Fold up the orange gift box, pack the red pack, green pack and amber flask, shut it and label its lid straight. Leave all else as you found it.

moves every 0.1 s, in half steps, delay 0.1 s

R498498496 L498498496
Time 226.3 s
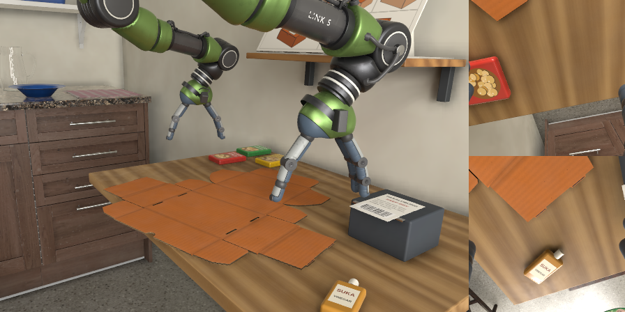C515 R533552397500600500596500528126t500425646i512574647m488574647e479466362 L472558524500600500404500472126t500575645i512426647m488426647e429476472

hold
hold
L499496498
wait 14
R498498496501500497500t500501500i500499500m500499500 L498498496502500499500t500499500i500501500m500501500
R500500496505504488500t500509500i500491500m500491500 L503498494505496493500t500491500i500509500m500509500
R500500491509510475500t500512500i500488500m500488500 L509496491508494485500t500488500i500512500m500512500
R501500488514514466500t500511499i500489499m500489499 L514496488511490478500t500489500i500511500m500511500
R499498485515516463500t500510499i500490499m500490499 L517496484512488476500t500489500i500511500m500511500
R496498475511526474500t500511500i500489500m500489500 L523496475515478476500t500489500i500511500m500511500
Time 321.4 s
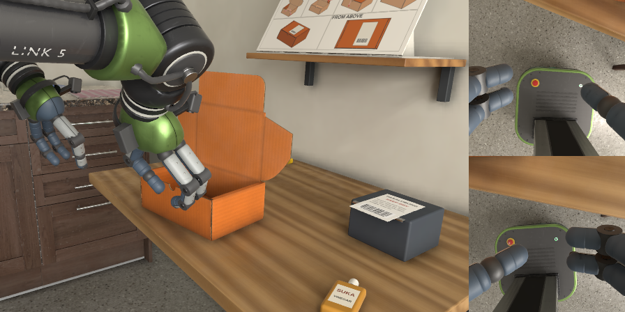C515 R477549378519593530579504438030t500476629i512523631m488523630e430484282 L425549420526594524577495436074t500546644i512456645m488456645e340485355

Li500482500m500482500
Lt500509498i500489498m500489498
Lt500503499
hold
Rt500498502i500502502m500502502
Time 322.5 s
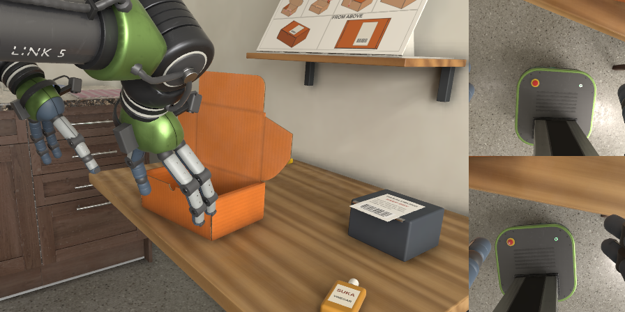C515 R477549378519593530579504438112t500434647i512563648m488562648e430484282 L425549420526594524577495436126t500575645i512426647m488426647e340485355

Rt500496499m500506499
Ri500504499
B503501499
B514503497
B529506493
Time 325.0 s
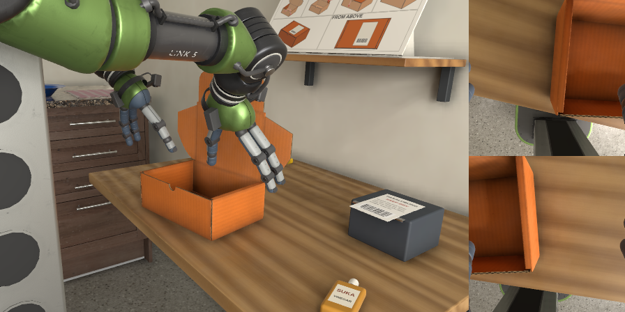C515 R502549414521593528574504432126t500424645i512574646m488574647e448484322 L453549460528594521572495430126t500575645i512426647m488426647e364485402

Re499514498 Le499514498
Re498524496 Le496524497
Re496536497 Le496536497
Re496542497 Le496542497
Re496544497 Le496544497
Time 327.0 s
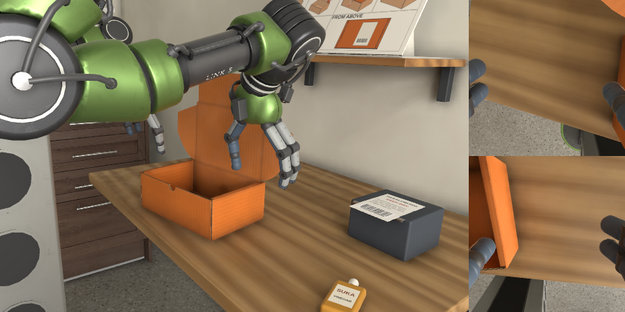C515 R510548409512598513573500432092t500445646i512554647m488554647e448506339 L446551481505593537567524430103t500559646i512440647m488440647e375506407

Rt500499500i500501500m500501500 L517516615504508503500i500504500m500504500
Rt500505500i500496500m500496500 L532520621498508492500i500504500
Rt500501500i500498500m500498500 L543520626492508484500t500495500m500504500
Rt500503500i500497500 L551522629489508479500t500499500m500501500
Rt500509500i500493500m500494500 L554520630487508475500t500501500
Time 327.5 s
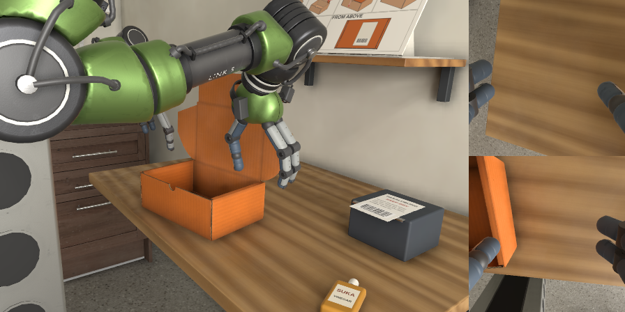C515 R510548409512598513573500432086t500448646i512551647m488552647e449507339 L451555504509592538563524427092t500554646i512445647m488445647e394516419

R500500500t500499500i500500499m500499500 L558522628487508475500
Ri500502500 L561522621486508478500
L568522613484508483500
L580524601482508491500
L594526589482508500500
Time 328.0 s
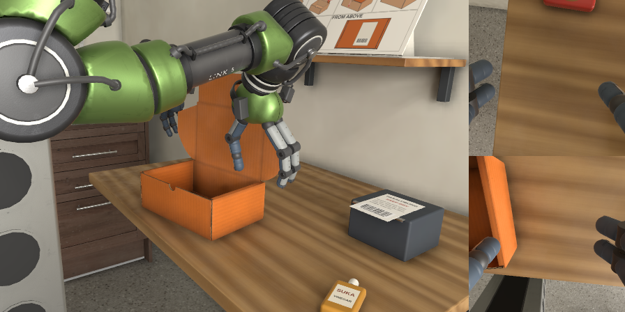C515 R510548409512598513573500432085t500448646i512551647m488550647e449507339 L463560528524593528561508421094t500556646i512445647m488445647e408521444

L607528575481508510500
L618530562479508516500
L625530554479508520500
L622528547480508522500
L590520534486506516500
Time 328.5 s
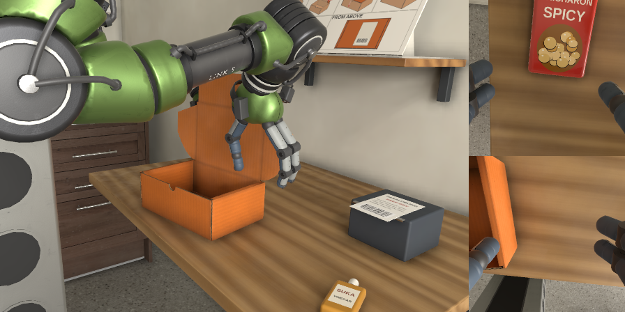C515 R510548409512598512573500432086t500448646i512551647m488551647e449507339 L485566542517598513557501418094t500556646i512445647m488445647e422516471

L551510516492502511500
hold
hold
hold
hold
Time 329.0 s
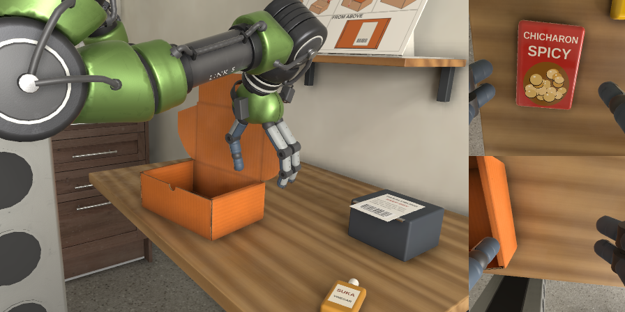C515 R510548409512598513573500432086t500448646i512551647m488551647e449507339 L493568545511599508556500417094t500556646i512445647m488445647e431509482

hold
hold
hold
L501496497
hold
hold
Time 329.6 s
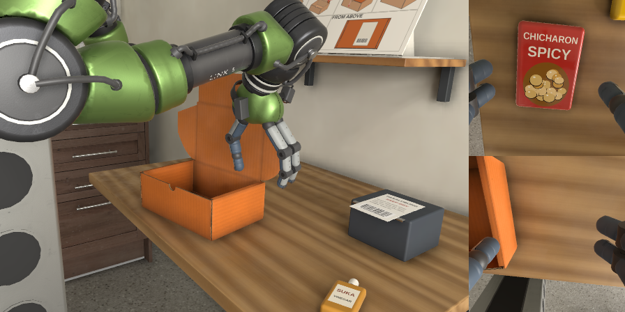C515 R511548409512599512573500432086t500448646i512551647m488551647e449507339 L493568545511599508556500417094t500556646i512445647m488445647e431509482

hold
hold
L501526502t500496500i500504500m500504500
L505550504
L505564504t500496500i500504500m500504500
L504556503i500501500
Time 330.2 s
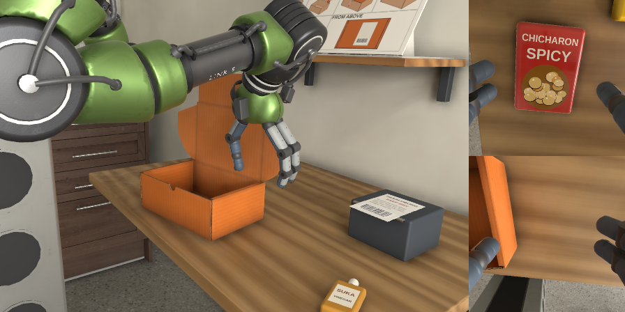C515 R511548409512598512573500432086t500448646i512551647m488551647e449507339 L494571545511599508556500417089t500553646i512448647m488448647e432509483

L502536499t500493500i500505500m500505500
Lt500498500i500501500m500502500
Lt500501500m500499500
Lm500498500
hold
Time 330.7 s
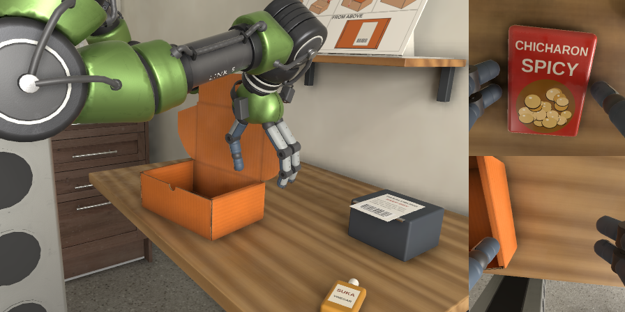C515 R511548409512599512573500432086t500448646i512551647m488551647e449507339 L495578546511599508556500417081t500549646i512451647m488451647e433508484

hold
Lt500496500i500503500m500504500
Li500504500m500505500
Lt500496500
Lt500495500i500504500m500505500
Li500504500m500505500
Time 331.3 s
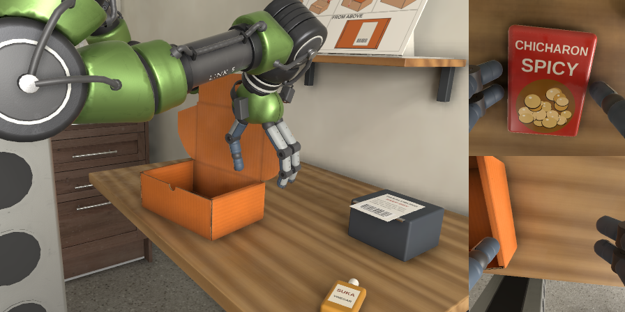C515 R511548409512599512573500432086t500448646i512551647m488551647e449507339 L494578546511599508556500417076t500547646i512454647m488454647e433508484

L499500498t500495500i500504500m500505500
Lt500495500i500505500m500505500
Lt500495500i500505500m500505500
Lt500500499i500500499m500501500
Lt500497500i500502500m500503500
Lt500493499i500505499m500506499
Lt500490499i500507499m500507499
L499494498m500507500
L496470497t500491499i500508500m500509500
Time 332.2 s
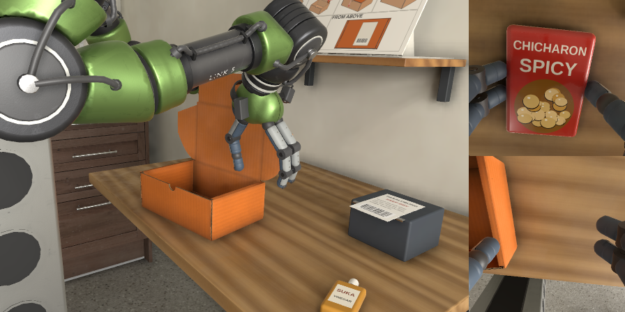C515 R511548409512599512573500432086t500448646i512551647m488551647e449507339 L494579546511599508556500417066t500541645i512458646m488458646e433508484

L495446496t500491499
L495446496
hold
L498484496
hold
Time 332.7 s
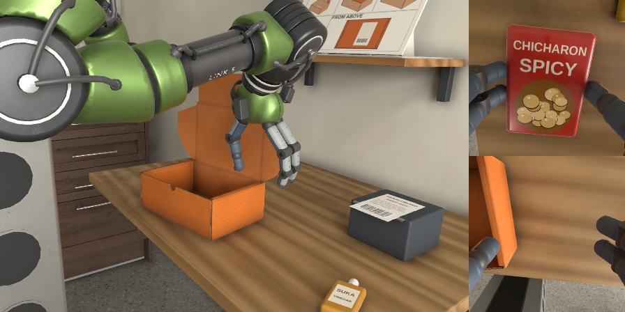C515 R510548409512598512573500432086t500448646i512551647m488551647e449507339 L494572545511599508556500417066t500541645i512458647m488458647e432509483

hold
hold
L469488467504498495500
L438478433507496492500
L409472403510494488500
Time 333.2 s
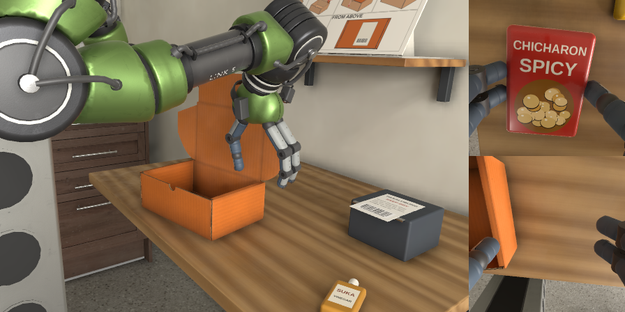C515 R511548409512599512573500432086t500448646i512551647m488551647e449507339 L492571544512599509556500417066t500541645i512458647m488458647e431509482

L398466391511494487500
L395466390511494487500
L397466389512494489500
L400468390513494491500
L400468387513492495500
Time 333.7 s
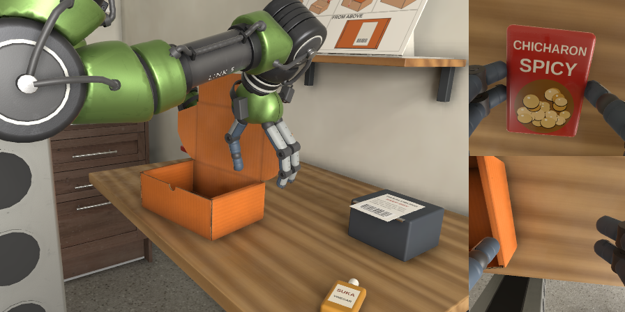C515 R510548409512599512573500432086t500448646i512551647m488551647e449507339 L473564524520597517559502420066t500541645i512458647m488458647e414520456

L402466386513492502500
L404466385514492513500
L409466385515492524500
L412466383515490533500
L418466382514490540500
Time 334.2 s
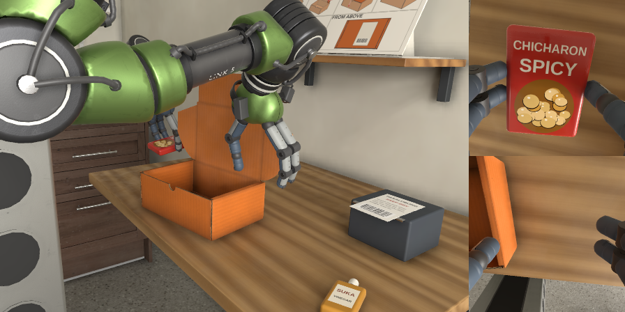C515 R510548409512598512573500432086t500448646i512551647m488551647e449507339 L455558502513595527563513423066t500541645i512458647m488458647e399519427

L427468382512488541500
L447470386508490537500
L473474388503490528500
L507480393498492514500
L540486396492492502500
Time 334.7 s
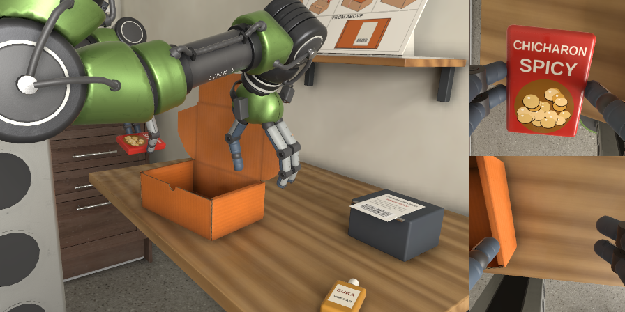C515 R510548409512598513573500432086t500448646i512551647m488551647e449507339 L443552479489593534563533429066t500541645i512458647m488458647e379511415

L571492398486492490500
L591494398480494483500
L602496397477494478500
L606498397476494476500
L608498396478494475500
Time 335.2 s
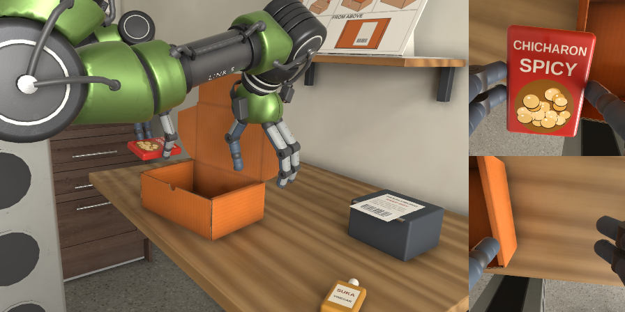C515 R510548409512598513573500432086t500448646i512551647m488551647e449507339 L457551460494597525568522430066t500541645i512458647m488458647e369511430

L607502399478494475500
L595516414479494477500
L579534431484496482500
L558560456488498486500
L540584477
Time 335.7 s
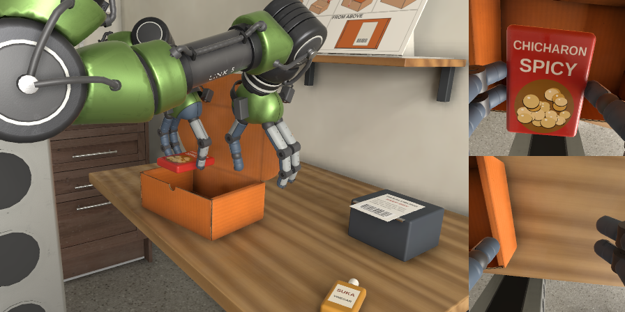C515 R510548409512598513573500432086t500448646i512551647m488551647e449507339 L476554443507599513572504431066t500541645i512458647m488458647e375515442

L523602492
L514608502
L507598505
L505582506
L503552505
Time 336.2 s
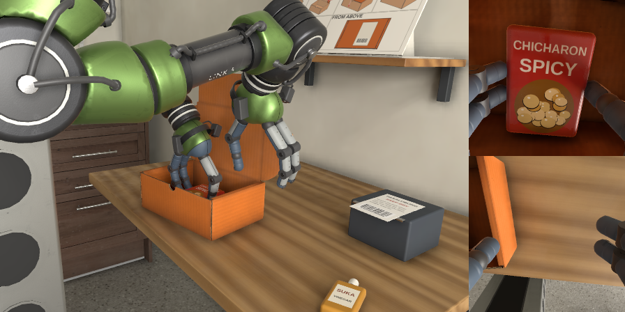C515 R510548409512598513573500432086t500448646i512551647m488551647e449507339 L480572441509599510572501431066t500541645i512458647m488458647e377515443

L502528504
hold
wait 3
Lt500495500i500504500m500504500
Lt500500501i500501500m500501500
L499498498t500502500i500499500m500499500
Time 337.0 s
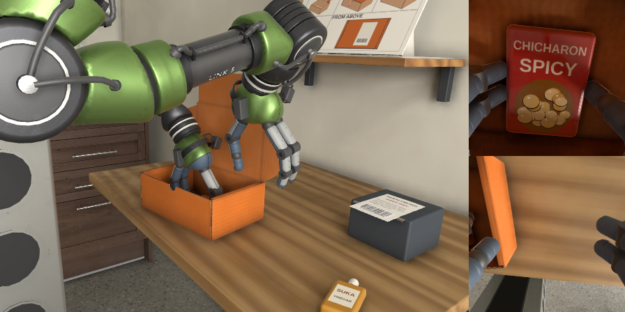C515 R510548409512598513573500432086t500448646i512551647m488551647e449507339 L481577442510599510573500431066t500541645i512458647m488458647e377516442

Lt500502500i500497500m500497500
Lt500503499i500496500m500496500
Lt500508500i500492500m500492500
L500500500t500512500i500489500m500489500
hold
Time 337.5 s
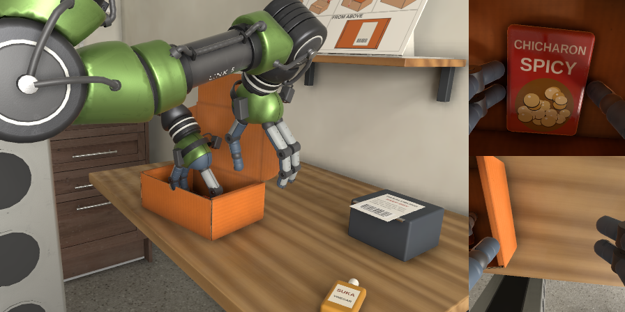C515 R510548409512598513573500432086t500448646i512551647m488551647e449507339 L481577441510599510572500431076t500546645i512454647m488454647e377515442

hold
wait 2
L500498500
L498474496
L495432494
L488394490
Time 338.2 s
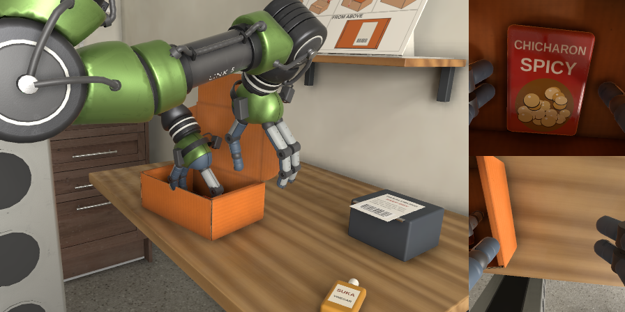C515 R510548409512598513573500432086t500448646i512551647m488551647e449507339 L481577441509599510572500431094t500556645i512445647m488445647e377515442

L484372490
L471378504502500504500
L456402523505500509500
L434434550507500514500
L416464573510502519500
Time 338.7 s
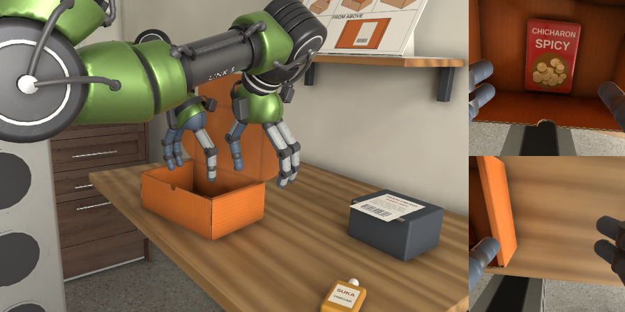C515 R510548409512598513573500432086t500448646i512551647m488551647e449507339 L477556441509599511572501431094t500556645i512445647m488445647e375515442

L404486588511502521500
L399496596512504523500
L396500599513504525500
L394500600513504525500
L395500602514504527500
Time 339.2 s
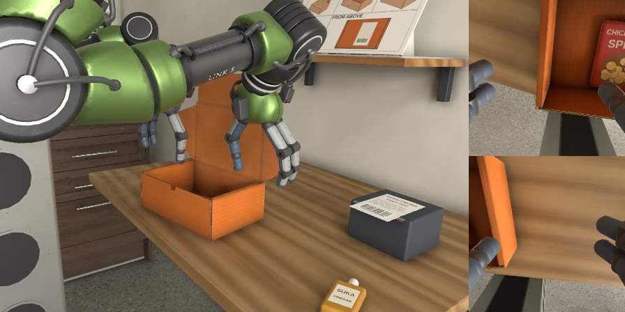C515 R510548409512598513573500432086t500448646i512551647m488551647e449507339 L459551458496598518570515430094t500556645i512445647m488445647e370512430

L394502603514504527500
L397502601513504525500
L403504600514504522500
L424506601513504516500
L453510599511504508500
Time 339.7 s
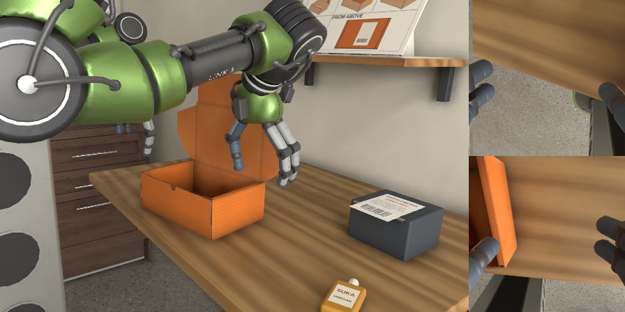C515 R510548409512598513573500432086t500448646i512551647m488551647e449507339 L439551477482595526565532431094t500556645i512445647m488445647e379511415

L490514598507506496500
L529518595503508485500
L564522593500510475500
L588524591499510467500
L601526589496510462500
